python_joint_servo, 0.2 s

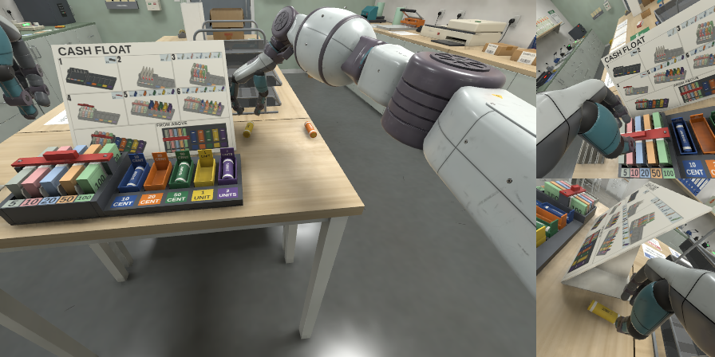R joints 130 14 -84 36 119 -74 -58, 1003 -35 71, 1 4 -100, 23 97 4, 34, tips 22 31 153, 30 85 155, 5 85 154. L joints 152 66 -90 116 75 -93 66, 705 342 223, 0 0 -100, -94 -34 0, 30, tips 21 -33 154, 30 -83 155, 6 -83 155. Torso joints 268. Base. Head -7 39. Camera 267 -10 368, 78 -9 -62, -12 -99 0
right.servo_j([2.262, 0.244, -1.465, 0.627, 2.074, -1.287, -1.008])
right.gripper.move(0.034)
right.move_thumb(0.022, 0.031, 0.153)
right.move_index(0.030, 0.085, 0.155)
right.move_middle(0.005, 0.085, 0.154)
left.servo_j([2.660, 1.157, -1.579, 2.021, 1.309, -1.616, 1.158])
left.gripper.move(0.030)
left.move_thumb(0.021, -0.033, 0.154)
left.move_index(0.030, -0.083, 0.155)
left.move_middle(0.006, -0.083, 0.155)
torso.move(0.268)
base.move(0.000, 0.000, 0.000)
head.move(-0.120, 0.673)

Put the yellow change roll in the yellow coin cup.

right.servo_j([2.244, 0.250, -1.460, 0.636, 2.065, -1.275, -1.014])
left.servo_j([2.660, 1.156, -1.579, 2.020, 1.308, -1.615, 1.158])
left.move_thumb(0.021, -0.032, 0.153)
left.move_middle(0.006, -0.083, 0.154)
